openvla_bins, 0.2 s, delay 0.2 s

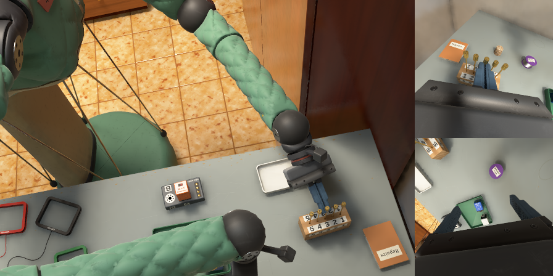R 85 267 1074, 12 46 88, 1 89 -46, 110. L 283 167 1211, 39 92 3, -92 39 -7, 2. Camera 1288, -12 -46 -88

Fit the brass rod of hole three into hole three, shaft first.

128 128 128 128 128 128 255 128 128 128 128 128 128 0
